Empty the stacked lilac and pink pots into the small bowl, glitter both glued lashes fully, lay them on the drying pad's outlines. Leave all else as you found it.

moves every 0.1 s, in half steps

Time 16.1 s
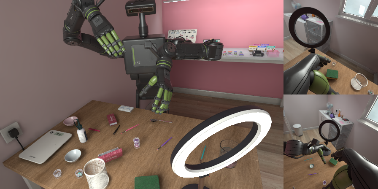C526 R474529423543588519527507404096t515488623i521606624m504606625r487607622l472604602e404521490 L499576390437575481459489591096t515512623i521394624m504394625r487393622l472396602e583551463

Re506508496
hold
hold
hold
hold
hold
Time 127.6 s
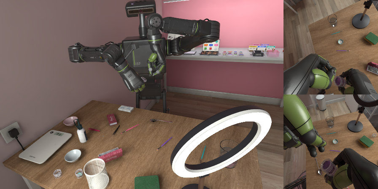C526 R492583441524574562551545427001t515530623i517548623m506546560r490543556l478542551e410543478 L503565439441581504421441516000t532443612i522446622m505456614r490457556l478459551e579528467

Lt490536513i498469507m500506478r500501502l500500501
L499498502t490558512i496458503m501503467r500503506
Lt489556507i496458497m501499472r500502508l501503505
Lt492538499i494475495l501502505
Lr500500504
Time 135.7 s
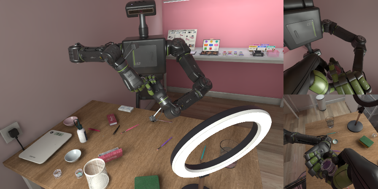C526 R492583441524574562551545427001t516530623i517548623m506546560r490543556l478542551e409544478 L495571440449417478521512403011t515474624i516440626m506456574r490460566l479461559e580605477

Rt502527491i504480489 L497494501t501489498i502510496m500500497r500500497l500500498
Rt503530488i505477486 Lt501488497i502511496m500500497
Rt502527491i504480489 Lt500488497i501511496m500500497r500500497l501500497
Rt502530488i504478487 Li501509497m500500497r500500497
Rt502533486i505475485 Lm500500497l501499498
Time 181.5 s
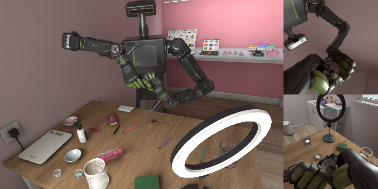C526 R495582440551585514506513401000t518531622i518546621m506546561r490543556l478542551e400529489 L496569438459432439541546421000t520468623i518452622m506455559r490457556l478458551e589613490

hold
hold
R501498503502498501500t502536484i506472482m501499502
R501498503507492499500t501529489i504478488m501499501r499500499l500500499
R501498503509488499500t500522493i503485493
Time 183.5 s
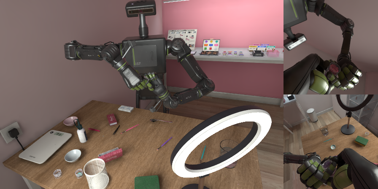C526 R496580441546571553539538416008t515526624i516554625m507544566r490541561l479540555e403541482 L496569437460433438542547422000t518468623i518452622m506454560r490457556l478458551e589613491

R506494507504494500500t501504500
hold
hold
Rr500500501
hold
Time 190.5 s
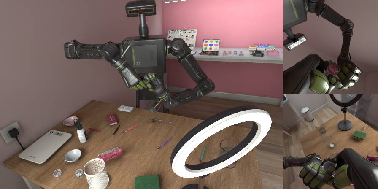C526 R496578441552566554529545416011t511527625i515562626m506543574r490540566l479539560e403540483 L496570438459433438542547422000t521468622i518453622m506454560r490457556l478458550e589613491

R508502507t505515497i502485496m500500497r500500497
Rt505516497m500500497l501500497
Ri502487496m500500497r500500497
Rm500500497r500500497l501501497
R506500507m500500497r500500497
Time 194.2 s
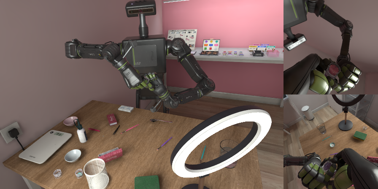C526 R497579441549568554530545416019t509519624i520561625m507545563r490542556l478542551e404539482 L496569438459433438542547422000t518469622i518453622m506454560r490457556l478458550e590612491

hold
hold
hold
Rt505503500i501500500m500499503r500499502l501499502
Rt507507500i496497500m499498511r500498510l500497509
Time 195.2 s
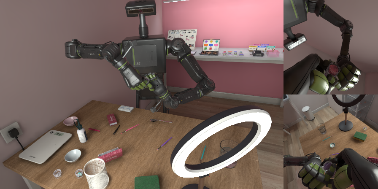C526 R497579441549568554531544416013t511523624i516559626m506542570r490540566l478539560e404539482 L496570437459433438542547422000t519469622i518454622m506454560r490457556l478458550e590612491

Rt505507499i501493498r500500499
Rt506521495i504479491m500501502r500500497l501501498
Rt508537487i507467481m500501499l501500497
Rt508541481i507461474m500501498r500500497l501500497
Ri505465477m500500497r500500497l501500497
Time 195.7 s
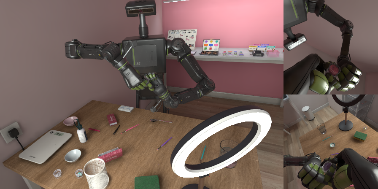C526 R497579441549568554531545416004t512529623i518552623m506544567r490540563l479539557e404539482 L496569438459433438542547422000t519469622i518453622m506454560r490457556l478458550e590612491

Ri506468479m500501498r500500497
Ri506469480m500500498r500500497l500500498
Rr500501497l500500498
hold
Rr500501497l500501498
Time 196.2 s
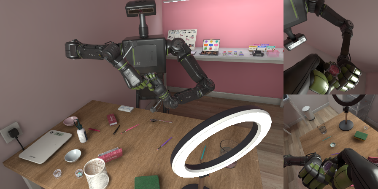C526 R497579441549568555531545416003t512530622i518550622m506546563r490541559l479540553e404539482 L496569437459433438542547422000t518469622i518454622m506454560r490457556l478458550e589612491

hold
hold
Rm501499500r500501499l500501499
hold
R505496504
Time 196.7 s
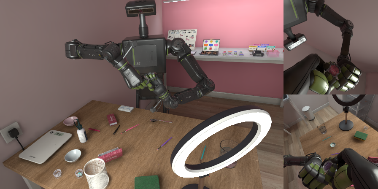C526 R497579441549568555531545416002t512530622i518550622m507546562r490542557l478541552e404539482 L496569437459433438542547422000t518469622i518453622m506454560r490457556l478458550e589612491

Ri506470481m500499500r500501499l500501499
hold
R505496504
hold
hold
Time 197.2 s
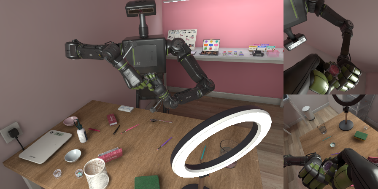C526 R497580441549568555531545416003t512531622i517550622m506546562r490542556l478542551e404539482 L496569437459433438542547422000t518469622i518453622m506454560r490457556l478458550e589613491

hold
hold
R505496504493506501500 L495500502504492500500
R505496504488512504500 L496500500512486498500e505512515
R504494506485516505500 L497498503514484497500
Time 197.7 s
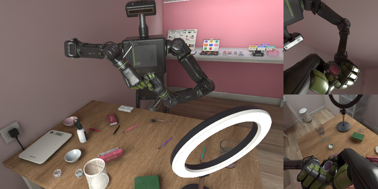C526 R497580441551571549526542413002t511531622i518550623m506547562r490542556l478542551e403538483 L496570437463436433547550427000t518469622i518454622m506454560r490457556l478458550e590613492

R505496504487516505500 L497500501512484496500
R506496502490510504500 L496500500508488497500
hold
Rt511536483
L496500498
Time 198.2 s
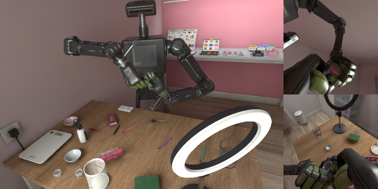C526 R497580441552573544521539410002t509531621i518551623m506546561r490542556l478542551e402535484 L496570437465439429551551431000t518469623i518453622m506454559r490457556l478458550e591615494

hold
hold
hold
hold
R506498502495504502500t512536483 L496500498506494500500
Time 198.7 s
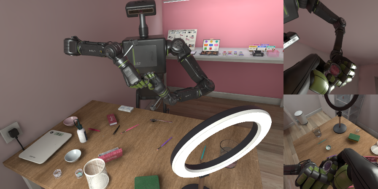C526 R497580441552573544521539410002t510531621i518551623m506546561r490542556l478542551e402535484 L496570437465439429551551431000t518469623i518453622m506454559r490457556l478458550e591615494

R504498502490508503500 L496498498509490499500
R504498502488512504500 L496498500512486498500
R505496504487516505500 L496498500514484497500
R505496504485516505500 L496498500512484496500
L496500500509488499500
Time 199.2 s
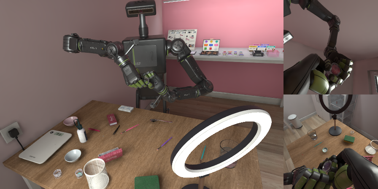C526 R497580441554577534512533406002t508531621i518550623m507546561r490542556l478542551e402532486 L497570437469445422558554439000t520469623i518453622m506454559r490457556l478458550e590618498

Rt514537482i506471482
hold
hold
hold
R507498503
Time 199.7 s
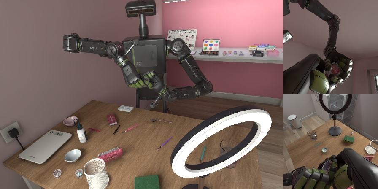C526 R497580441554577534512533406002t508531621i518550623m507546561r490542556l478542551e402531486 L497570437470445422558554440000t520469623i518453622m506454559r490457556l478458550e590618499

hold
Rt515537482
hold
hold
L494500500
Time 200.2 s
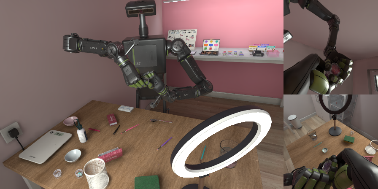C526 R497580440554577534512533406002t509531621i518550623m507546561r490542556l478542551e402531486 L497570437470445422558554439000t520469623i518453622m506454559r490457556l478458550e590618499

hold
Rt516537481
hold
R506496502492508503500e509478504 L494500500506492500500
R506496502490512504500 L494500500510486497500
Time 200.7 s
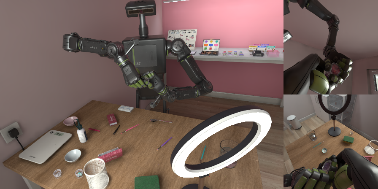C526 R497580440554578532510531406002t509531621i518550623m507546561r490542556l478542551e402531487 L497570436471446421559555441000t520469623i518453622m506454559r490457556l478458550e590618499

R507496503488514504500 L494500500512484496500
R509496504488516504500 L494500500512484498500
R507496503488514504500 L494500500512484498500
hold
R509498504494506504500
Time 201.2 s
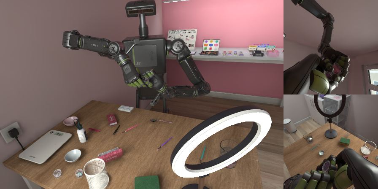C526 R496580440555580525504527404001t509532621i517551623m507546560r490542556l478542551e401527488 L497570437474451417564556448001t522470623i518454622m506454559r490457556l478458550e588622503

Rt517537482
hold
hold
hold
hold
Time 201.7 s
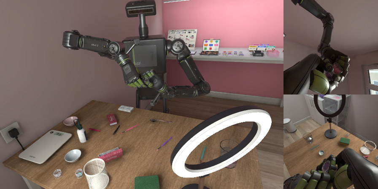C526 R496580440555580525504527404001t510532621i517551623m507546560r490542556l478542551e402527488 L497570436475451416564557448001t522469623i518454622m506454559r490457556l478458550e588622503

hold
hold
L494500498t498464484i506528482
Lt498467486i506526484
Lt497469488i505524486
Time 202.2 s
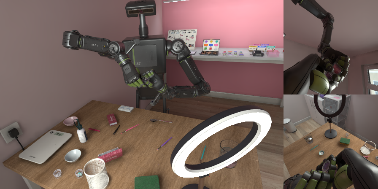C526 R496580440555580525504527404001t510532621i517551623m507546560r490542556l478542551e402527488 L497570436475452416564557448001t522470623i517453623m506454560r490457556l478458550e588622503

Rt517537481i506471482 L494498498t497470489i505524487
Lt497471489i505523487
Lt497472489i505523487
Lt497472490i505523487
Lt497473490
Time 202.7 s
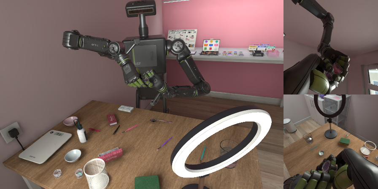C526 R496579440555580524504526404001t511532621i518551623m507546560r490542556l478542551e402527488 L497570436474452416564557448002t522470623i517452623m506454560r490457556l478458550e588622503

Li505522488
hold
hold
hold
R510500506502498501500 L494500500497500503500
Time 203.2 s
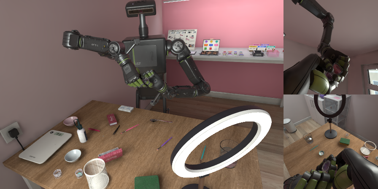C526 R496579440554580525505527404001t511532621i518551623m507546560r490542556l478542551e402527488 L497570437474451417563557447002t521470623i517452623m506454560r490457556l478458550e588622503

R510500506507492499500 L494500500491506505500
R509498504509490499500t508537483i507466477 L494502498490508504500
R509496504510488497500 L494500500490510504500
R509496506510486497500 L493500501490512504500
R508496507510486497500 L495502502490512504500
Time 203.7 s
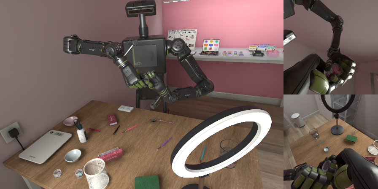C526 R497580440553575540518536409001t511531622i518550622m507546560r490542556l478542551e402533486 L497569437466442426553553434002t519470623i517452623m506454561r490457556l478458550e591616497

R508494507507490499500 L496502500492508503500
hold
hold
hold
hold
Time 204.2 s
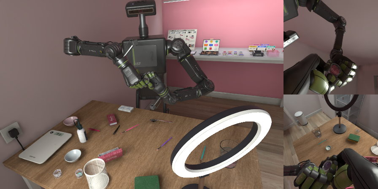C526 R497580441553573543521538410001t511531622i518550622m506546560r490542556l478542551e402535485 L496569437465440428551552432002t518470623i517452623m506454561r490457556l478458550e590615495

R505496504
hold
Lt499493498i501505498m500500501l501500500
Lt498517500i499495501
Lt498518500i499495501
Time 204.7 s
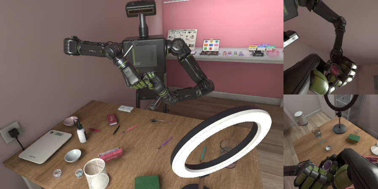C526 R497580441553573543521538410001t511531622i518550622m506546560r490542556l478542551e402535485 L496569437465440428551552432009t517476623i517450624m506453561r490457556l478458550e590615495

Lt498517500i499495501
Lt499505500i499495500
Lt501495500i499494501
Lt501492500
Lt501493500
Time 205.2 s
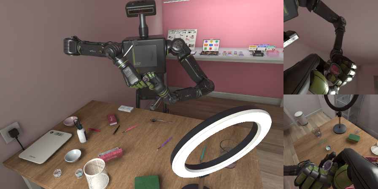C526 R497580441553573543521538410001t511531622i518549622m506546560r490542556l478542551e402535485 L497569437465440428551552431017t516481623i516445624m506453561r490457556l478458550e591615495

hold
hold
hold
L499498502497500501500
R505496504502496501500 L503498503495504502500
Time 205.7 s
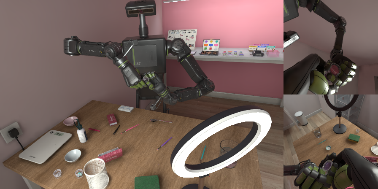C526 R497579441553573543521538410001t511531622i518549622m506546560r490542556l478542551e402535485 L497569437465439429550551431015t517479623i516444625m506453561r490457556l478458550e591615495

R505498504506492500500 L503498503490512503500
R503498503509488499500 L503498503486518503500
R501498503509486499500 L501498503483522504500
R501498503509488499500t507532487i505473485r500501499 L499498502483522504500
Rt506527490i504477488 L499496502488514504500
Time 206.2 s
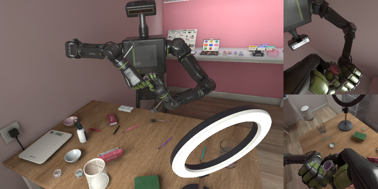C526 R497579441548569554530545416002t512531622i518550623m506546560r490543555l478542551e405538482 L497569438456430444536543417016t516479623i516443625m506454562r490457556l478458550e589611488

R500498504503498499500t506529489i505475487
R500498504500498500500t506533486i506470482r499500500
R500498504t506537483i507467478
Rt505531487i506473484 L499498502
Rt504529489i505476486
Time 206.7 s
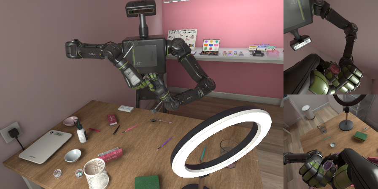C526 R497579442548569555531545416002t513530622i517549623m506546561r489543555l478542551e405539482 L497569438456429445535542416016t516479623i516443625m506454562r490457556l478458550e589610488

Rt504532488i505474485
Rt504530488i505475486
Rt505531487i505474485 L501496503501502498500t499496502i500503501m500503513r500503510l501503509
Rt506535485i506470482 L503496503503506497500
Rt505532487i505473484 L504494502505508498500t499495501i500505500
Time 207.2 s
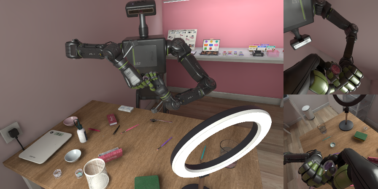C526 R497579441548569555531545416002t513530622i518549623m506546561r489543555l478542551e405539482 L497569438453431445533543416011t515476625i516443627m506457570r490460564l479461558e590610488

Rt505535485i506471482 Lt500493500i500502499
Rt505539482i507468478 L500494500t500495499i501506498
Rt505539481i507467477 L498494499t501483496i503519493m500499501r500499499l500499499
Ri507468478 Lt503471490i506530486m500500498r500500497l500500498
Lt504465486i507534481m500500497l501500497
